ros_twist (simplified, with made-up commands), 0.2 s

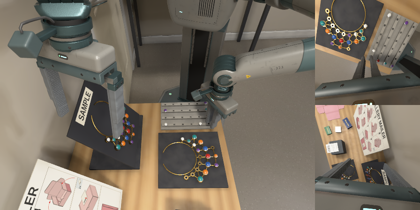R 808 -30 352, 25 0 -97, 0 -100 0, 128. L 506 197 40, 0 1 -100, -60 -80 -1, 17. Base. Camera 961 211 697, -55 -28 -79, -40 91 -5

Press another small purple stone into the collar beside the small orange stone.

right_twist: {linear: {x: 0.000, y: 0.000, z: 0.000}, angular: {x: 0.00, y: 0.00, z: 0.00}}
right_gripper: {position: 0.128}
left_twist: {linear: {x: -0.210, y: -0.093, z: 0.002}, angular: {x: -0.02, y: -0.02, z: 0.12}}
left_gripper: {position: 0.017}
cmd_vel: {linear: {x: 0.000, y: 0.000}, angular: {z: 0.00}}
